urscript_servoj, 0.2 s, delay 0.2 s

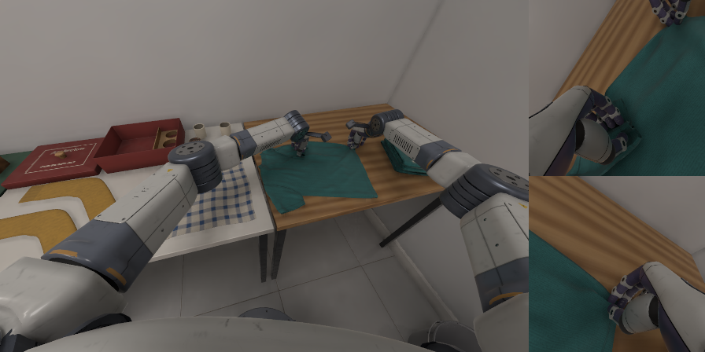R joints 76 34 -79 47 69 -47 17, 780 -342 15, 4 0 -100, 100 -1 4, 0, tips 17 44 122, 22 58 125, 4 58 124, -13 53 122, -28 55 109. L joints 77 -5 -83 45 53 -54 37, 718 -109 20, 3 -1 -100, -93 35 -4, 14, tips 16 -36 121, 21 -63 124, 4 -67 124, -12 -66 122, -28 -68 109. Torso joints 626. Base. Head 4 48. Camera 128 6 516, 67 5 -74, 7 -100 0
servoj([1.3294, 0.6015, -1.3789, 0.8159, 1.2027, -0.8130, 0.3009]) # right
rq_move(255) # right
set_thumb([0.017, 0.044, 0.122]) # right
set_index([0.022, 0.058, 0.125]) # right
set_middle([0.004, 0.058, 0.124]) # right
set_ring([-0.013, 0.053, 0.122]) # right
set_little([-0.028, 0.055, 0.109]) # right
servoj([1.3470, -0.0860, -1.4466, 0.7903, 0.9231, -0.9352, 0.6479]) # left
rq_move(217) # left
set_thumb([0.016, -0.036, 0.121]) # left
set_index([0.021, -0.063, 0.124]) # left
set_middle([0.004, -0.067, 0.124]) # left
set_ring([-0.012, -0.066, 0.122]) # left
set_little([-0.028, -0.068, 0.109]) # left
set_torso([0.626])
set_base([0.000, 0.000, 0.0000])
set_head([0.0691, 0.8389])

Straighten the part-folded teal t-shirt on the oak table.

servoj([1.3270, 0.5973, -1.3791, 0.8085, 1.2058, -0.8124, 0.2954]) # right
rq_move(254) # right
set_thumb([0.016, 0.052, 0.119]) # right
set_index([0.021, 0.049, 0.122]) # right
set_middle([0.004, 0.055, 0.123]) # right
set_ring([-0.013, 0.054, 0.122]) # right
set_little([-0.028, 0.056, 0.109]) # right
servoj([1.3475, -0.0885, -1.4461, 0.7855, 0.9247, -0.9345, 0.6450]) # left
rq_move(251) # left
set_thumb([0.016, -0.044, 0.120]) # left
set_index([0.021, -0.058, 0.124]) # left
set_middle([0.004, -0.061, 0.123]) # left
set_ring([-0.012, -0.060, 0.122]) # left
set_little([-0.027, -0.062, 0.109]) # left
set_base([0.000, 0.000, -0.0005])
